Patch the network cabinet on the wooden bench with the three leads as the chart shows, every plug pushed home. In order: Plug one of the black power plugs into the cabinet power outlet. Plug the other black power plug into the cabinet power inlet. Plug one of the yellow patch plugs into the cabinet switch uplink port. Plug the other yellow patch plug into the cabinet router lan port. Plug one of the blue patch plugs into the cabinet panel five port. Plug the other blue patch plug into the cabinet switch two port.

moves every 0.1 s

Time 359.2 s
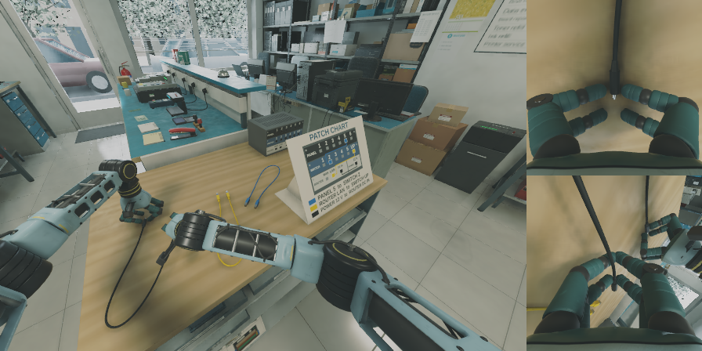C537 R431614336446566553430430516000t518497632i519507632m481509631r481491631e535584288 L391629357500600500404500471014t519515608i519484608m481484608r481516608e392572280

Lt500496501i500504501m500504501r500496501
Lt500496501i500504501m500504501r500496501
Lt500496501i500504501m500504501r500495501
Lt500501500i500500501m500505500r500495500
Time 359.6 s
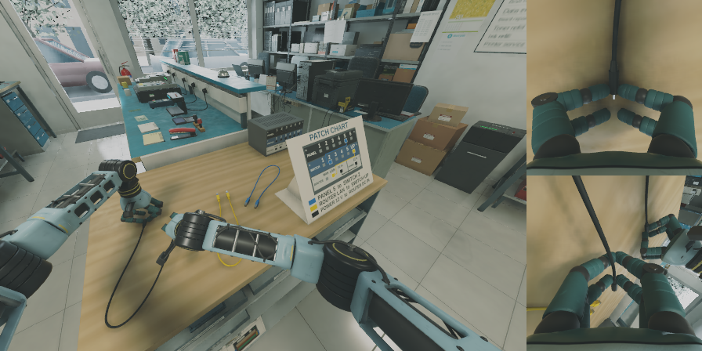C537 R431614336446566553430430516000t518497632i519507632m481509631r481491631e535584288 L391629357500600500404500471007t519511609i519488609m481488609r481511609e392572280

Lt500501500m500505500r500495500
Li500499500m500505500r500495500
Lm500505500r500496500
Lt500499500i500502500m500500499r500500499
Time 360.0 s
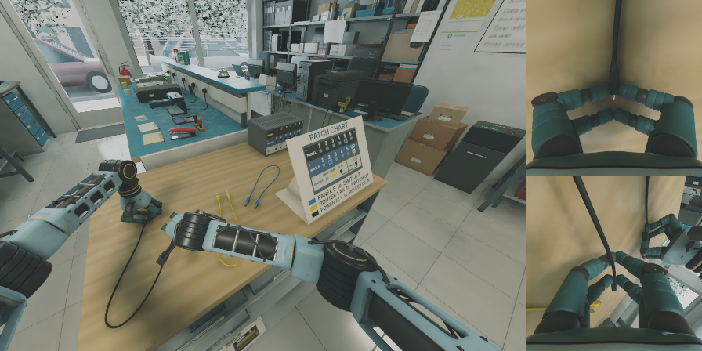C537 R431614336446566553430430516000t518497632i519507632m481509631r481491631e535584288 L391629357500600500404500471008t519511608i519488608m481493609r481506609e392572280

Lt500498499i500504498m500502498r500498498
Lt500497498i500506497m500503496r500496496
Lm500504497r500496497
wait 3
R501495499 L501496497
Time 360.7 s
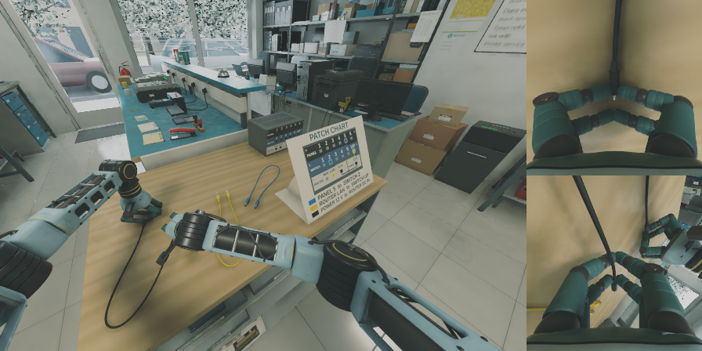C537 R431614336446566553430430516000t518497632i519507632m481509631r481491631e535584288 L391629357500600500404500471005t519511607i519489607m481494607r481506607e392572280

R502489499500500499500 L502490496
R507480499499500497500 L507478489502501501500
R514473498498500493500 L513466481503502501500
R526471497496501488500 L519457471504502501500
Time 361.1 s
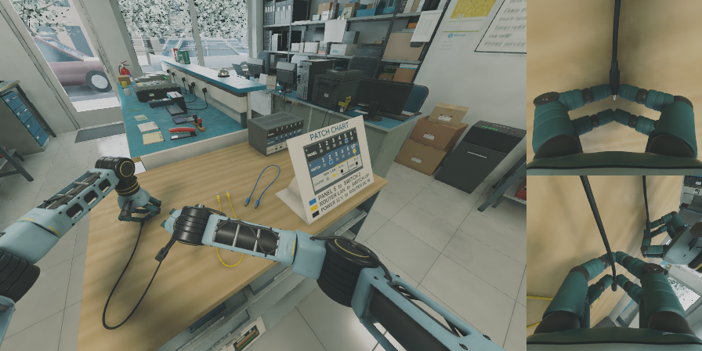C537 R433609335448568552428433516000t518497632i519507632m481509631r481491631e536581288 L393624354499600502404499471005t519511608i519489608m481494607r481506607e388571276

R535472495495502482500e505474512 L523452464504503501500
R541473496494503479500e505471512 L525450461505503501500
R544474496493503477500 L526450460505504501500
R545475496493503476500 L526451460504504500500
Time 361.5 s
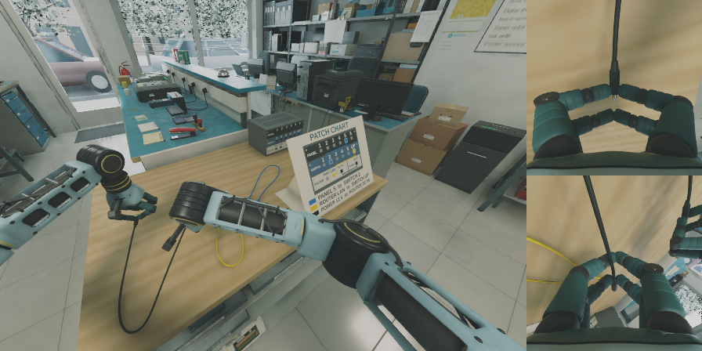C537 R446601334465580549416450522000t518497632i519507632m481509631r481491631e538573293 L400608343497600509403499475005t519511608i519489608m481494607r481506607e380567266

R546475496493503475500 L527452459504504500500
R546475495493503475500 L532456460503504500500
R546475495492503476500e500467505 L538462461502504500500e493485490
R546476494492503477500e504462505 L545471462501504500500e497490497
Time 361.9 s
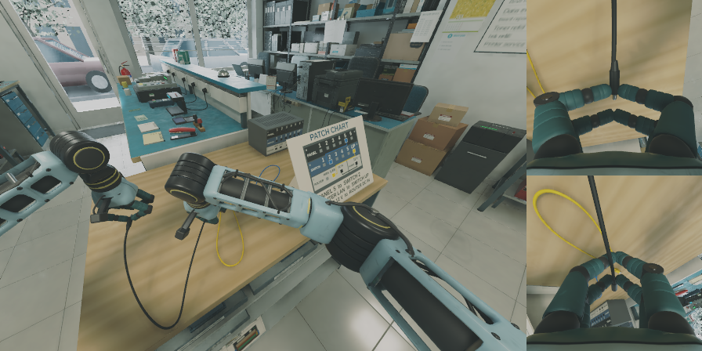C537 R461593333490590542407476527000t518497632i519507632m481509631r481491631e539564295 L410593330497599514402500479005t519511608i519489608m481494607r481506607e375561259

R547476492492503479500e510459506 L551477463501504500500
R549478484493503484500 L554481463500505500500
R552480474493503490500e537460505 L556482464500505499500
R554483466493504495500e548460503 L557483463500505499500e512496523
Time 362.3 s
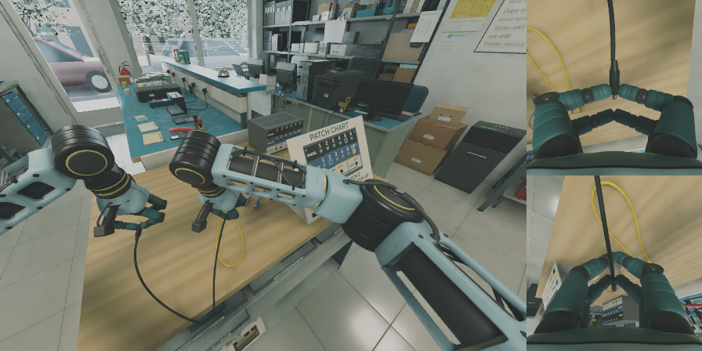C537 R477586328508593535405496531000t518497632i519507632m481509631r481491631e546553297 L427587318497599516401499484005t519511608i519489608m481494607r481506607e376560262

R556484461492505498500e556456498 L557483464500505499500e513490524
R557485458492505500500e558458492 L557483463500505500500e515480527
R557486457491505501500e559462487 L556483464500504500500e518473530
R557486457491505502500e558466481 L557485465500504500500e522468533
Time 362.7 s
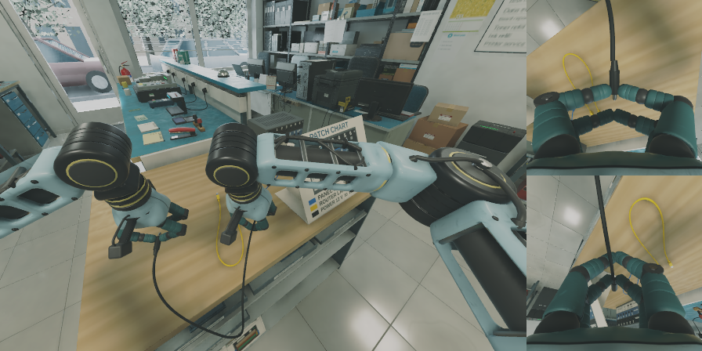C537 R495581315510595529406499535000t518497632i519507632m481509631r481491631e565538295 L445581307498598517401500489005t519511608i519489608m481494607r481506607e381555271

R557488458491505502500e558474478 L557490469499504499500e529466532
R558494465492505502500e558488476 L559499476497505499500e536473537
R560502475493506502500 L560508484496505499500e544484540
R562512487493506502500 L562516491495504499500e550493541
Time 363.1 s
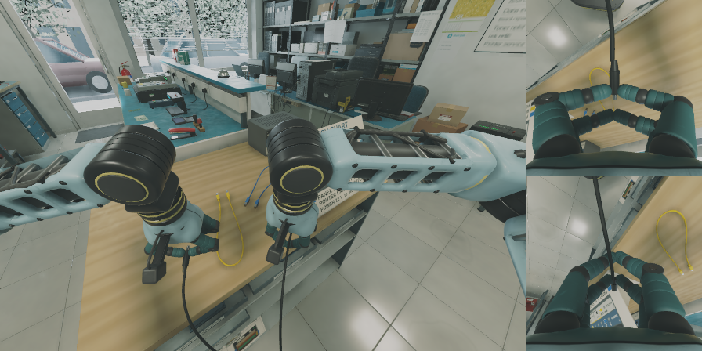C537 R513578304508597521408499540000t518497632i519507632m481509631r481491631e585533288 L464580299498599516400499494005t519511608i519489608m481494607r481506607e391545283

R564520496494506502500 L564521495495504499500e555499539
R565525501494506501500 L564523497495504499500e557504535
R565527502495507501500 L564524497495504499500
R564526503495506501500 L562523497496504499500
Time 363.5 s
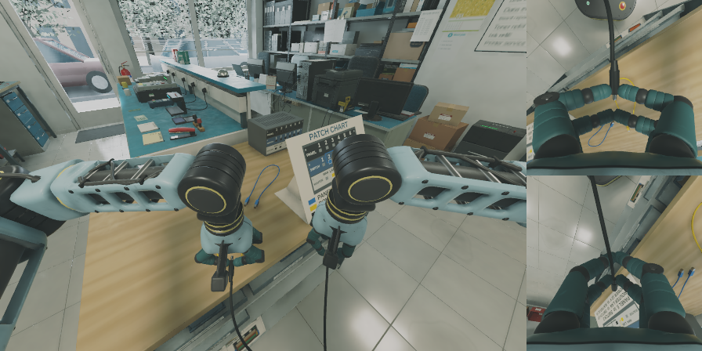C537 R534585303506599514411499546000t518497632i519507632m481509631r481491631e604540276 L484587297499600510400499498005t519511608i519489608m481494607r481506607e410546295

R560525503495506501500 L558522497496504499500
R548520502497505501500 L547518497497503499500
R534515501498504500500 L534513497
R518508500 L519507498499501498500
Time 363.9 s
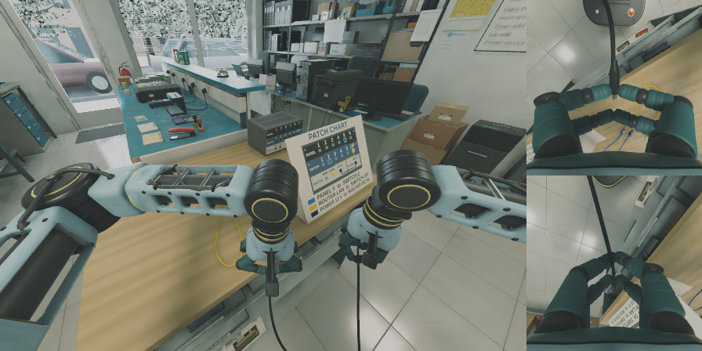C537 R551593304505599510414499551000t518497632i519507632m481509631r481491631e614547263 L500593296499600505400498502005t519511608i519489608m481494607r481506607e425548300

hold
L501501499500501499500
hold
R500499499
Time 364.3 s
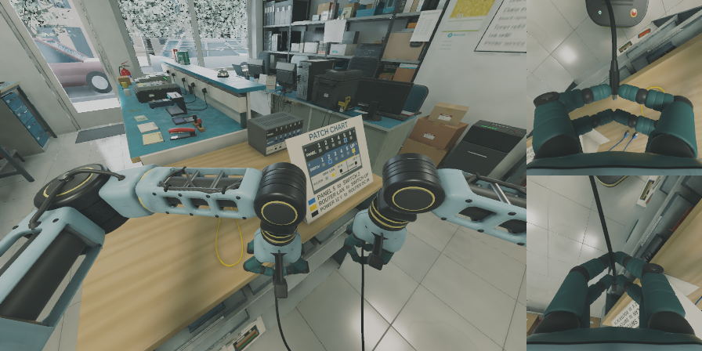C537 R553594304506599509415500552000t518497632i519507632m481509631r481491631e616548261 L503594296500600505400500503005t519511608i519489608m481494607r481506607e428549300

hold
hold
hold
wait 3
B500499501
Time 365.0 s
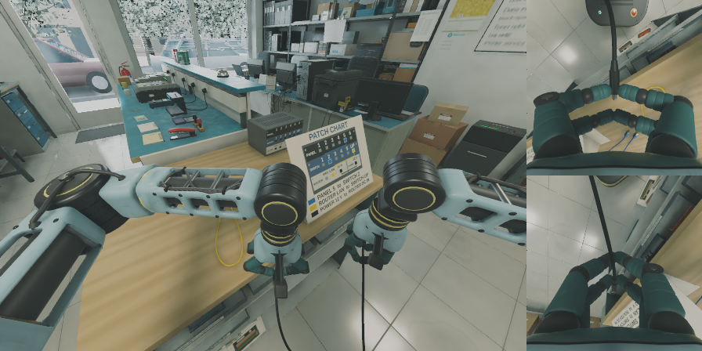C537 R553594304506599509415500552000t518497632i519507632m481509631r481491631e616548261 L503594296500600505400500503005t519511608i519489608m481494607r481506607e428549300

B500496503
B499492505
B499488507
L501499499 B498485509
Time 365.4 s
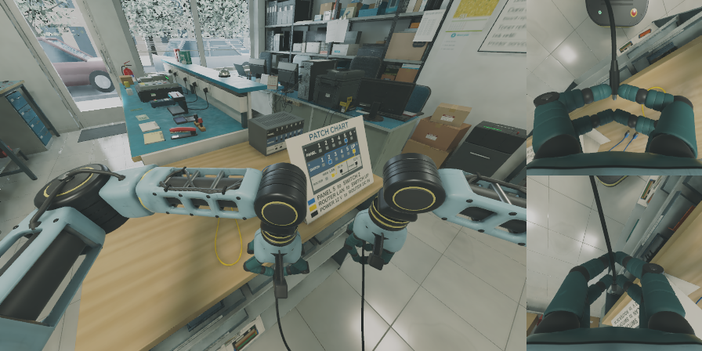C537 R553594304506599509415500552000t518497632i519507632m481509631r481491631e616548261 L503594296500600505400500503005t519511608i519489608m481494607r481506607e428549300

B498481511
B498478513
B498475515
B498472516
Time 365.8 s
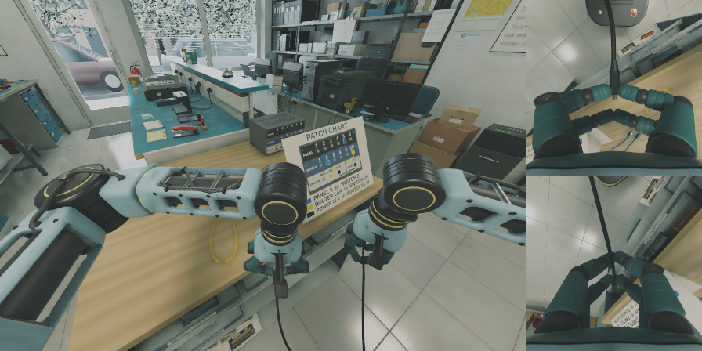C537 R553594304506599509415500552000t518497632i519507632m481509631r481491631e616548261 L503594296500600505400500503005t519511608i519489608m481494607r481506607e428549300

B498468518
B497465521
B497462523
B497459524
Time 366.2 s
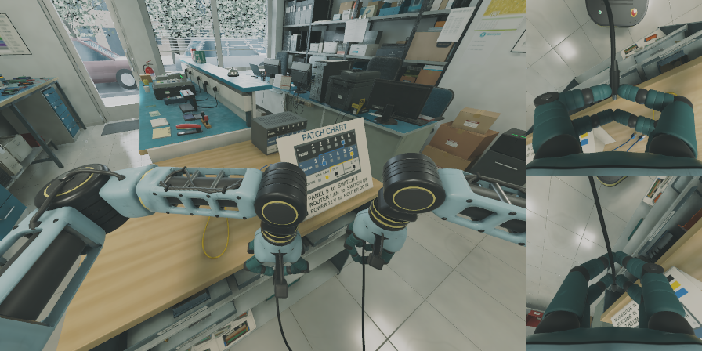C537 R553594304506599509415500552000t518497632i519507632m481509631r481491631e616548261 L503594296500600505400500503005t519511608i519489608m481494607r481506607e428549300

B497456526
B497453528
B497450529
B496448530
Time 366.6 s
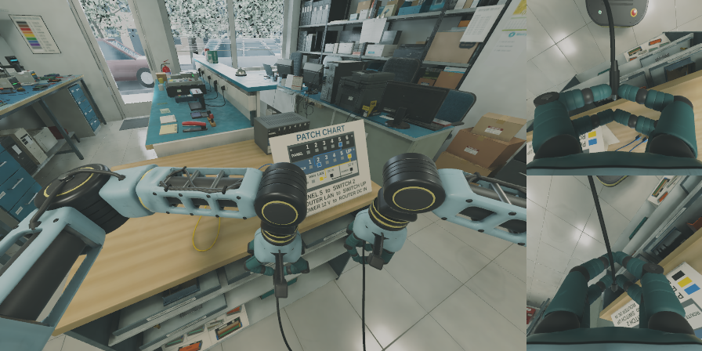C537 R553594304506599509415500552000t518497632i519507632m481509631r481491631e616548261 L503594296500600505400500503005t519511608i519489608m481494607r481506607e428549300

B496446532
B496443534
B496441535
B496439536
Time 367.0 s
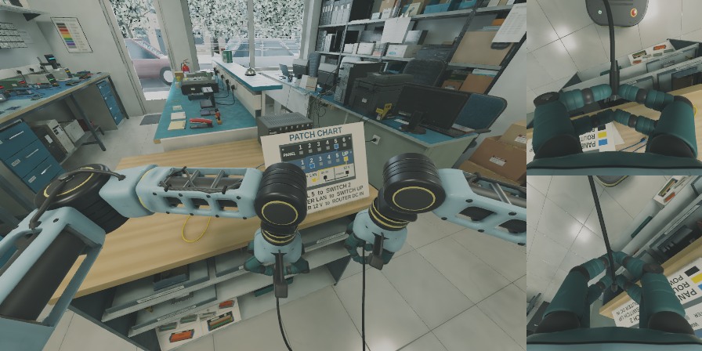C537 R553594304506599509415500552000t518497632i519507632m481509631r481491631e616548261 L503594296500600505400500503005t519511608i519489608m481494607r481506607e428549300

B496438537
B496436538
B496434539
B496433540
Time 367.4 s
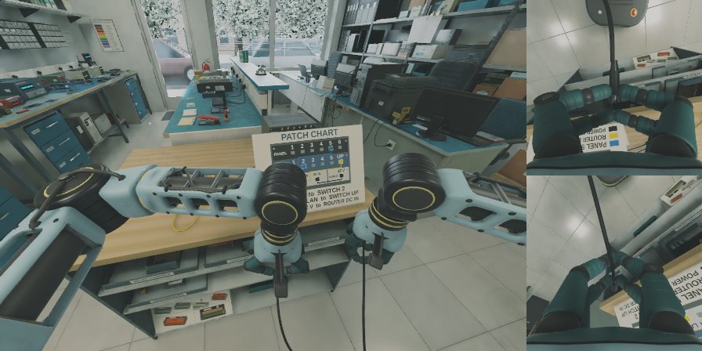C537 R553594304506599509415500552000t518497632i519507632m481509631r481491631e616548261 L503594296500600505400500503005t519511608i519489608m481494607r481506607e428549300

B496432540
B496430541
B496429541
B496429542
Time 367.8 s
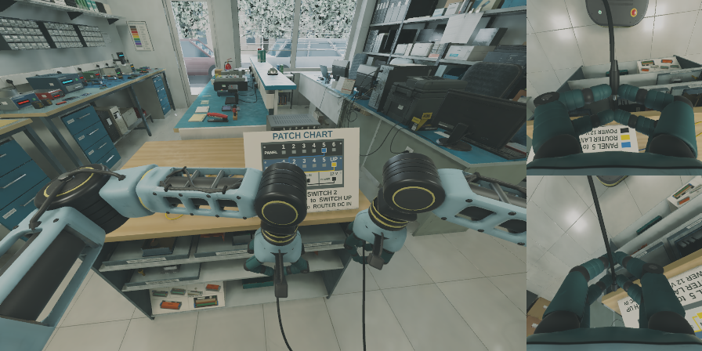C537 R553594304506599509415500552000t518497632i519507632m481509631r481491631e616548261 L503594296500600505400500503005t519511608i519489608m481494607r481506607e428549300

B496429542
B496428543
B496428543
B496428543
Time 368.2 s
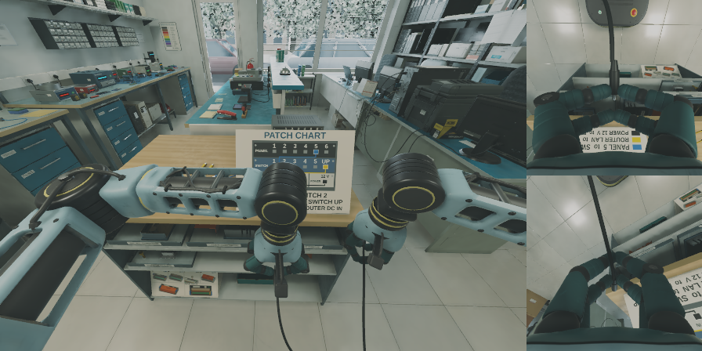C537 R553594304506599509415500552000t518497632i519507632m481509631r481491631e616548261 L503594297500600505400500503005t519511608i519489608m481494607r481506607e428549301

B496428542
B496428542
B496429542
B496430542
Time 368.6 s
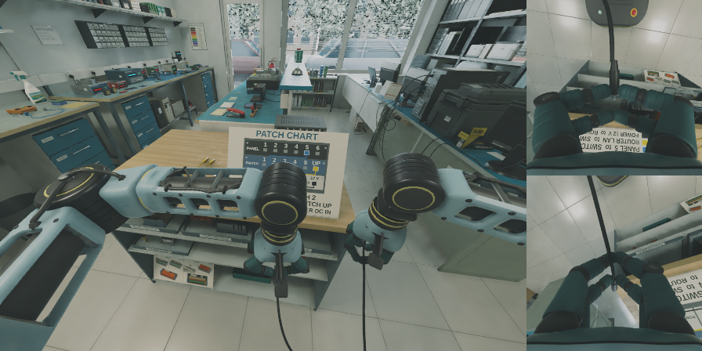C537 R553594304506599509415500552000t518497632i519507632m481509631r481491631e616548261 L503594297500600505400500503005t519511608i519489608m481494607r481506607e427549301

B496431541
B496432540
B496433539
B496434539
